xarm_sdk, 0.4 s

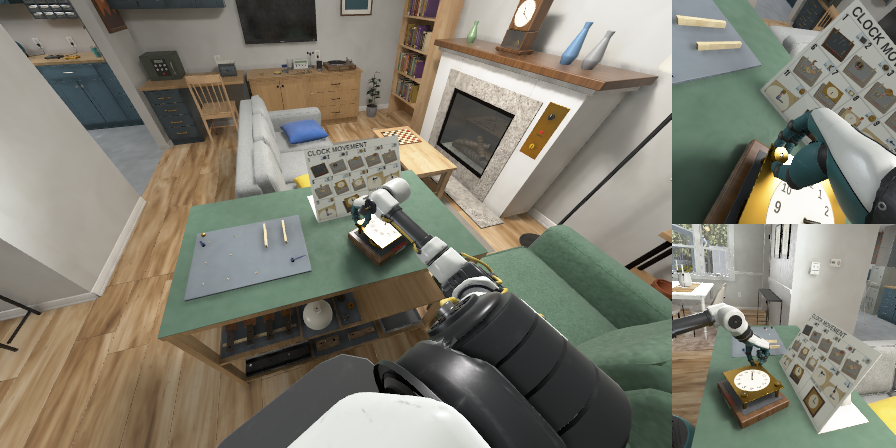R 483 -469 99, 0 0 -100, 100 4 0, 17, tips 14 30 124, 24 62 125, 6 63 125, -10 40 60, -21 41 54. Base. Head -35 46. Camera 57 -53 698, 57 -40 -72, -58 -81 0
arm.set_servo_cartesian([482.7, -468.9, 98.7, 180.0, -0.1, 92.4])
arm.set_gripper_position(149)
arm.move_thumb(14.5, 30.4, 124.2)
arm.move_index(23.8, 62.0, 125.4)
arm.move_middle(6.0, 62.6, 125.2)
arm.move_ring(-9.8, 40.4, 60.0)
arm.move_little(-21.2, 40.6, 54.3)
base.move(0.0, 0.0, 0.0)
head.move(-35.5, 45.8)

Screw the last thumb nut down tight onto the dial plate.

arm.set_servo_cartesian([483.6, -470.0, 99.0, 180.1, 0.1, 44.3])
arm.set_gripper_position(20)
arm.move_thumb(16.9, 43.6, 120.5)
arm.move_index(22.6, 53.9, 123.0)
arm.move_middle(5.8, 55.1, 122.3)
arm.move_ring(-9.8, 41.5, 57.2)
arm.move_little(-21.2, 41.1, 52.1)
